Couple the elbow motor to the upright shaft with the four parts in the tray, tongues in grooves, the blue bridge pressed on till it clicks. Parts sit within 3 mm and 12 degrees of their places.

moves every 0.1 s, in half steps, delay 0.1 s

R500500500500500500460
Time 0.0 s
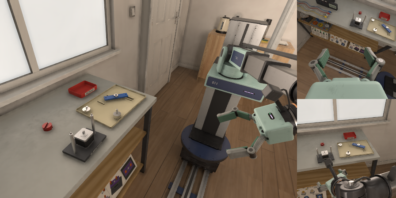C534 R554577328418555514507486599096e606551345

R486504511500500500460
R464512529500502500460
R436522554499508496460
R409532576498516494477
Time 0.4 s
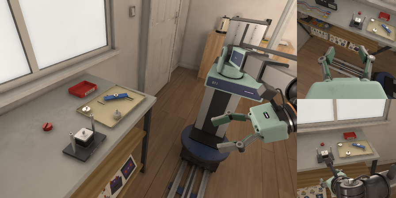C534 R551578331418555514507486599058e604551346

R392540592496528488500
R381544601495540484500
R381544604491554479500
R384544601488564476500
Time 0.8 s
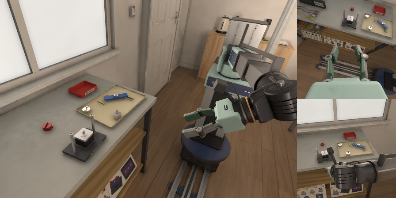C534 R534584345424561525522488597048e588554353

R390542596484570474500
R395540593483572475500
R398538590478574476500
R401536588478574479500
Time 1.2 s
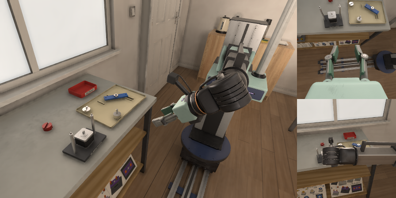C534 R517591360446572543554490583048e562554356

R401536585475574482500
R401536585473574483500
R401536585472574487500
R401536585471574490500
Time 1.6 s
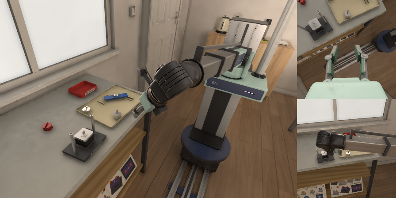C534 R501597373474583549582493557048e534554364

R400536583471574493500
R400536583469574494500
R399536582469574497500
R399536582470574501500
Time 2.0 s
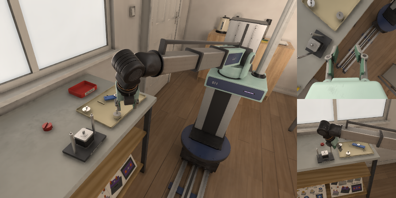C534 R485603386496591541598495520048e508554378

R400536580470574504500
R400536580469574507500
R399536582470576511500
R397536583472576513500
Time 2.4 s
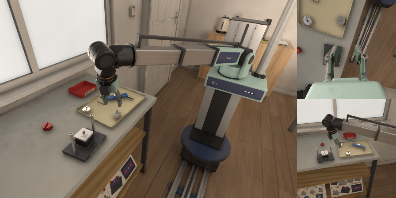C534 R469608399507597524598497481048e487556397

R390538586474574516500
R384540591475570517500
R377546596480562516500
R375552600484552515500
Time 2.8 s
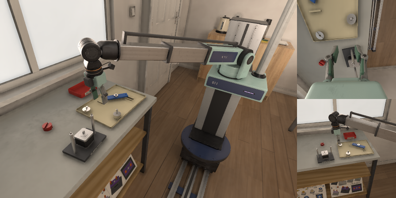C534 R452614413506600507583499444048e472560418

R380558597489538512500
R389564589493524508500
R414566572497514505500
R442566549
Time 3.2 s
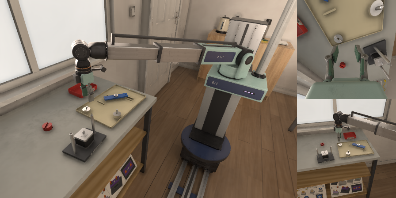C534 R433624427501600500569500428048e458567435

R469550528
R486530511
hold
hold
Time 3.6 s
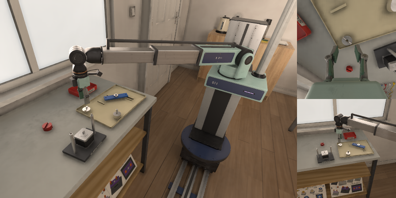C534 R428631432500600500568500427048e451575441

hold
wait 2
R502518499
R503538500
R503560500
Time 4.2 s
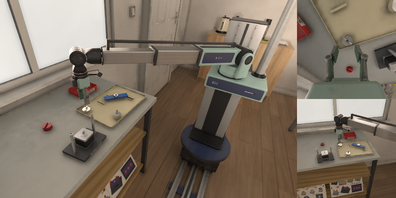C534 R428632432500600500568500427048e451576441

R503568500
R503562500
R503550500
R500530500
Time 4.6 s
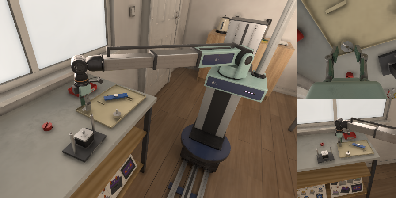C534 R428642432500600500568500427048e452585441

hold
R500506500
hold
hold
R500500500499500498460
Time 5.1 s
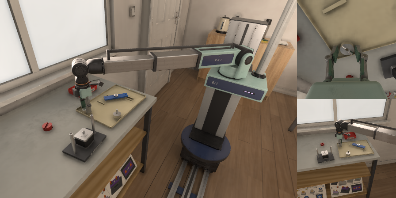C534 R428645432500600500568500427048e452588441

R500500500499500498460
R500500500500500500460
R500500500500500500460
R500500500500500500490
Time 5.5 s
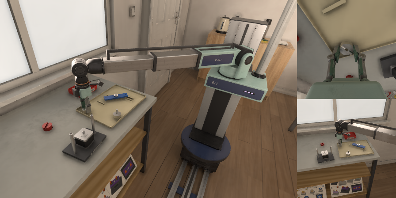C534 R428645432500600500568500427039e451588441

R500500500500500500490
R500500500500500500490
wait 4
R500472500500498500500
R502442496500494500500
R505414483500474500500
R509404470500454500500
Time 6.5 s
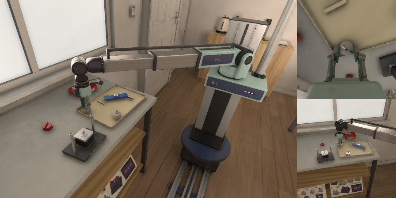C534 R428642432500600500569500427039e452585441

R511414460500436500500
R513430456500426500500
R513446456500422500500
R512456457500420500500
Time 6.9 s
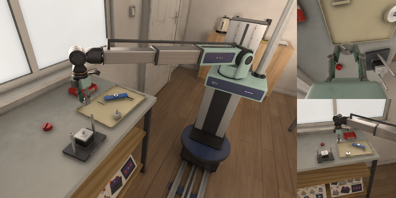C534 R430628427500600500587500450039e453573437

R512462457500420500500
R512464454500420500500
R514466453500420500500
R514470453500420500500
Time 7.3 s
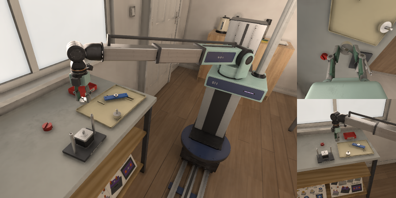C534 R432622420500600500600500491039e454567430

R514472453500420500500
R514474450502420499500
R514474450502420499500
R514474450500420500500
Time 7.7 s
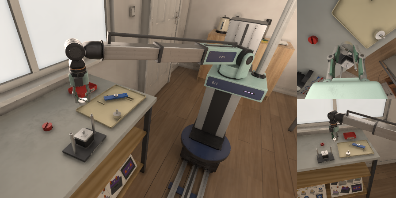C534 R434617412500600500594500534039e456563423

R514476450500420500500
R515476449500420500500
R515478449500420500500
R515480449500420500500
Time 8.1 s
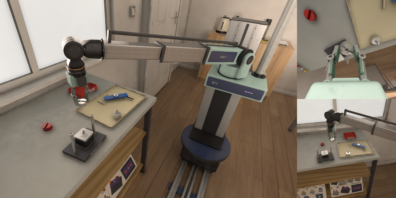C534 R436613405500600501570499571039e458559416

R515482449500420500500
R514484447500420500500
R514486447500420500500
R516488443500420500500
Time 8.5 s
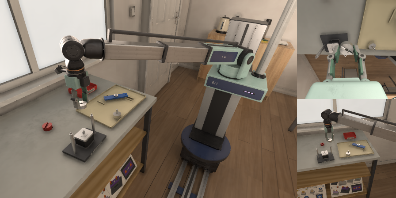C534 R439610397500600501534499594039e460557409

R520496435500420500500
R520506430500422500500
R521536427500434500500
R520562430500448500500
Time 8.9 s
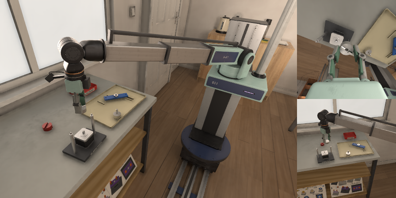C534 R441609387499600501491499600039e463556400

R514576450498466501500
R507572471
R503548487
R502526496
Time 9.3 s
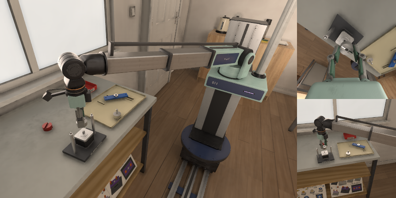C534 R444619378499600501468499595039e465565392

hold
hold
hold
hold
hold
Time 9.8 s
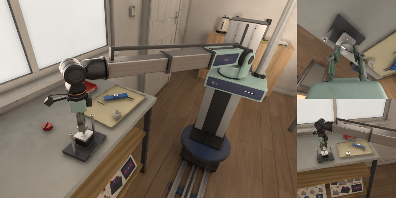C534 R444623377499600500467499594039e465568392

R502502499502500499500
R502504496503498500500
R503508495
R503510497
R502512499
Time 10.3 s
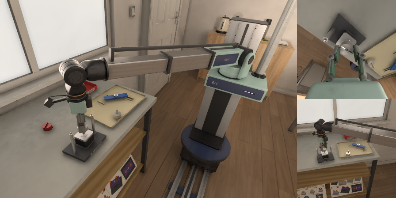C534 R444624377499600501466498594039e465568391

R500512500
R500514500
R500514500
R500514500
